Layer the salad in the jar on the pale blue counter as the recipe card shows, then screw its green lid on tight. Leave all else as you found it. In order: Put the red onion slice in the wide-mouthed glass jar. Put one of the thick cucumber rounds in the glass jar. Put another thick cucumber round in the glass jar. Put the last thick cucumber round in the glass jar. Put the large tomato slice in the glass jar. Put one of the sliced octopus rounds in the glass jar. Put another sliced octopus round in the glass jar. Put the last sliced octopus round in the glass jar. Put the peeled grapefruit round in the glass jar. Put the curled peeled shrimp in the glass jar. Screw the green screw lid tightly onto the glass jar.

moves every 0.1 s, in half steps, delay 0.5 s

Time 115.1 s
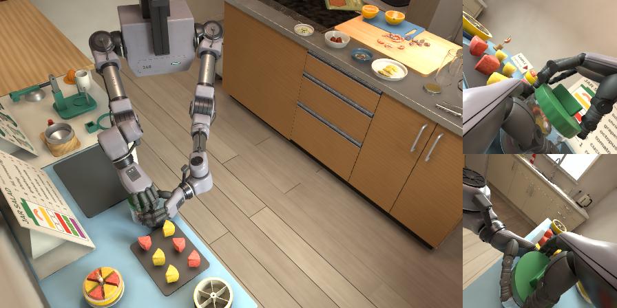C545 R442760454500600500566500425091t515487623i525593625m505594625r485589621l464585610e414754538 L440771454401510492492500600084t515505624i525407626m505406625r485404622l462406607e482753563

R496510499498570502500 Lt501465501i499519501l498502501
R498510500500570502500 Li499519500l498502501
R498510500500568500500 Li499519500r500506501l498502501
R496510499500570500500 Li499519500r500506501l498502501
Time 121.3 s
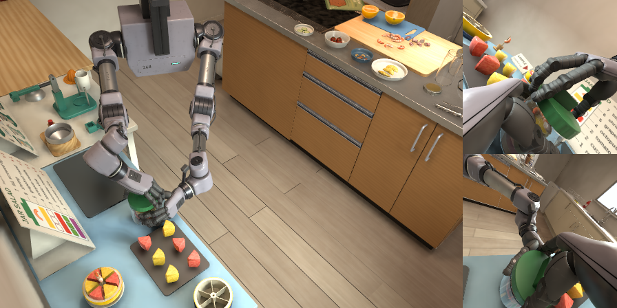C545 R441760456500600500600500501096t515487623i525601626m505602625r484602622l461599604e405738527 L440771454401511492492500600084t516506624i525408626m505406626r485405622l462407607e482753563

Rt500516504i500493501m500497500l501494503 Li500519500r499505500l496502500
Rt500530505i499486501m500492500l502493503 Li500518500r499505500l496502500
Rt501539504i499480501m500489500l501494503 Li500518500r499505500l496503501
R502502500500504500500t501537504r500495500 Lt500466501i500518500r499505500l496503501
R502502498500522498500t502537503i498477500m500486500r500494500l501496501 Li500518501r499505500l496503501
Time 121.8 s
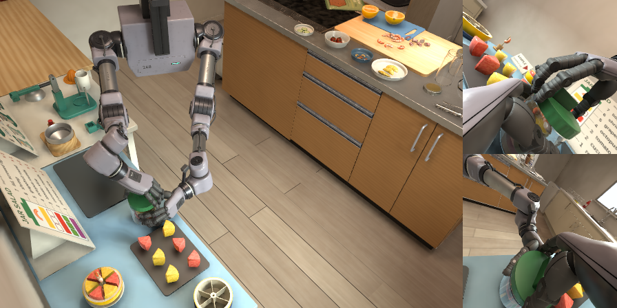C545 R441760456500600500600500501096t515486622i525596625m505598625r485595622l461600604e405738527 L440771454401511492492500600084t516506624i525407626m505406626r485404622l462407608e482753563

R502502498500542498500 Li500518501r499506501l496502500
R502502498500556500500r500494500 Li500518500r499506501l496502500
R502502498500564500500 Li500519500r499506501l496502500
R502502498500568498500 Li500519500r499505500l496503501
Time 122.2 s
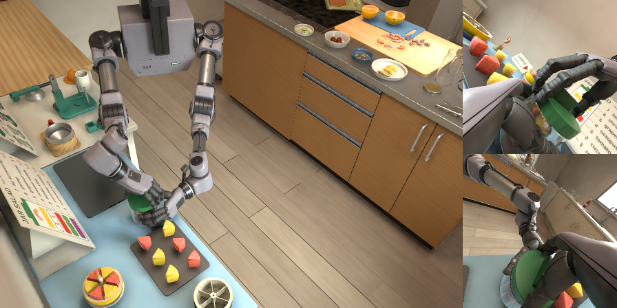C545 R441760456500600500600500501091t515491624i525596625m505598625r485592622l462592608e405738527 L440771454401511492492500600084t516506624i525408626m505406626r485404622l462407608e482753563

R502502498500568498500 Li501518500r499505500l496503501
R500502498500568500500 Li501518501r499505500l496503501
R500502498498568500500 Li501518501r499506501l496502500
R500502498498568500500 Li501518501r499506501l496502500
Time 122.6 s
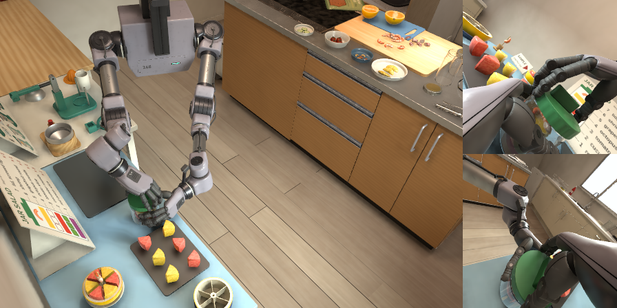C545 R441760455499600500597501474091t515490624i525595625m505597625r485591621l464585610e406746530 L440771454401511492492500600084t515506624i525407626m505406626r485404622l462407607e482753563

R500502498500570500500 Li501519500r499506501l496502500
R500502498500566500500 Lt501467501i501519500r499505500l496503501
R500502498500566500500 Li501518500r499505500l496503501
R500502498500566502500 Li501518500r499504500l496503501
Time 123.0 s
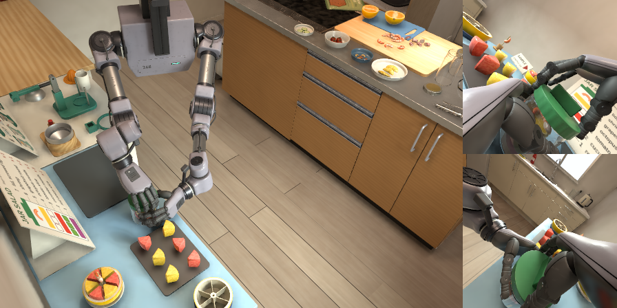C545 R442760455500600501571500429091t515490624i525595625m505597625r485591621l464585610e412754537 L440771454401511492492500600084t515506624i525408626m505406626r485404622l462407607e482753563

R500502498498566502500 Li501518501r499505500l495502500
R500502500498558502500 Li501518501r499505501l495502500
R500500500500550500500t505537504 Li501518501r499506501l495502500
R498500498500540500500 Li501518500r499505501l495503501
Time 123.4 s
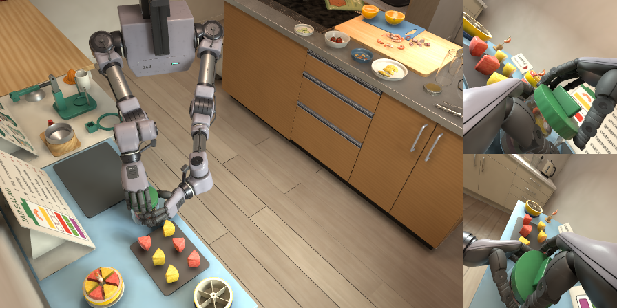C545 R441760455501600501527500404091t515490624i525595625m505597625r485591621l464585610e421756543 L440771454401511492492500600084t515506624i525408626m505406626r485405622l462407607e482753563

R498500498500534502500t508537504 Li501518500r499504500l495503501
R500502500500532502500 Li501518500r499504500l495503500
R500502500498530500500t510539504i498481500r500494501 Li501518500r499504500l495502500
R498502500500528500500 L500502498500496500500i501518500r499505500l495502500
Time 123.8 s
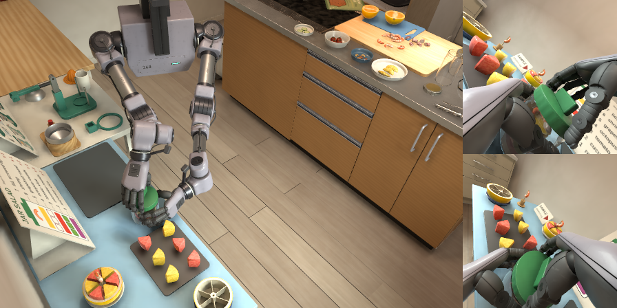C545 R441760454500600500476500403091t512490623i525595625m505597625r485591621l464585610e428752545 L440771455401511493493500600084t515506624i525408626m505407626r485405622l462407607e482752563

R498502500500528500500t511539504r500494500 Li501518500r499505500l495503501
Rt511538504m499488500r499495500 Lt502466502i501517501r499505500l495503501
R498502502500510500500 Li501517501r499505500l495503500
Rt515538504m499488499r499494500 Li501517500r499505500l495502500
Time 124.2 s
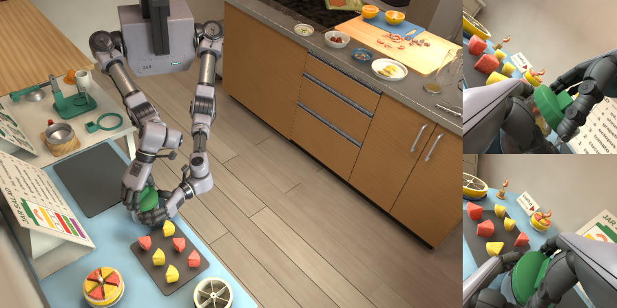C545 R441760454500600500455500411091t511489623i525594625m505596625r485591621l464585610e429749545 L440771455401510493493500600084t515506624i525408626m505407626r485404622l462407607e483752563

Rt516538504m499488499r499494500 Li501518500r499505501l495502500
R498502500500508502500m499488499r499494500 Lt503466502i501518500r499505501l495503500
R498502498500514502500t516538504m499488500r499494501 Li501517500r499505501l495503500
R498500498498520500500m499488500r499494501 Li501517500r499504500l495503500
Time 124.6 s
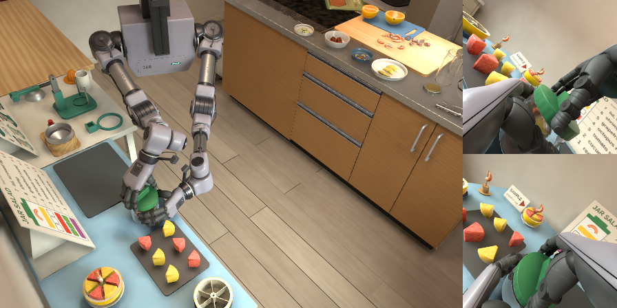C545 R441760454501600500443500418091t510489623i525593625m505596625r485592622l464585610e430747544 L440771455401510494494500600084t515507624i525408626m505407626r485405622l462407608e483752562

R496502497498524500500t516539504m499489500r499494500 L501502494i501517500r499504500l494503500
R496502497500524502500t517539504m499489500r499495500 Li501517500m500509499r499504500l494503500
R496502497500518502500m499489500r499495500 Li501517500r499504500l494503500
Rt518539504m499489500r499495500 Li501518500r499504500l494503500
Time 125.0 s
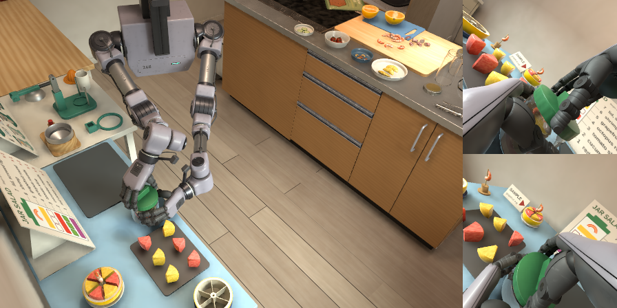C545 R441760454500600501442500419091t512489623i525593625m505596625r485592621l464586610e430746543 L440771455401510495495500600084t515507624i525408626m505407626r485405622l462407608e483751562

Rm499490500r499495500 Li501518500r499504500l494503500
Rt518539504m498490500r499495500 Li501518500r499504500l494503500
Rt513529505i499488501m499492500r499496500 Lt502475502i501513500m500507499r499503500l496502501
Rt504510503i499496500m500497500r500499500l500501500 Lt501492502i500505501m500502500r500501500l499501500
